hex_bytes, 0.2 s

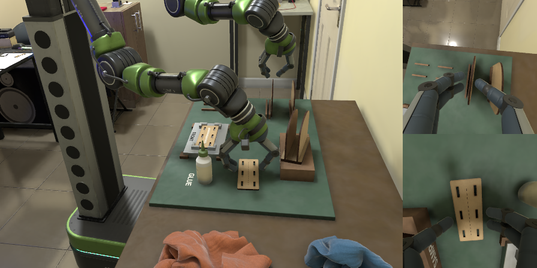R 90 529 751, 0 100 0, -99 0 12, 54, tips 0 -36 134, 12 35 135, -12 35 135. L 213 409 1113, -6 91 42, 98 12 -13, 18, tips 0 18 146, 12 -17 147, -12 -17 147. Base. Camera 561, -3 49 87, 100 5 0

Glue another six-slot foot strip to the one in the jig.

7FD80385B80080080092D800800800800800800800800800800800800800800800DC4800800800800800800800800800800800800
